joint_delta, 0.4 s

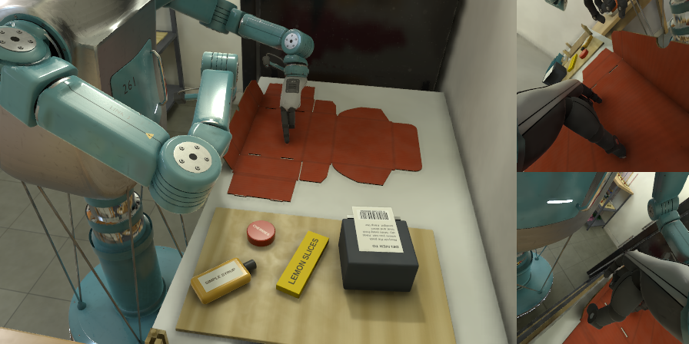R joints 72 14 -84 116 71 -69 -10, 283 68 90, 4 -8 -100, -30 95 -9, 41, tips 15 9 117, 15 86 118, 6 44 75. L joints 38 53 -42 99 90 -68 -61, 430 237 14, 1 -1 -100, -8 100 -1, 66, tips 14 9 124, 14 -99 125, 6 -44 72. Torso joints 288. Base. Camera 548 -770 675, -15 76 -63, 98 19 -1

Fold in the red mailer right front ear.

R462633516592506556472501t500500500i500500500m500500500 L491495496483502505483497t502497501i502500500m500500500
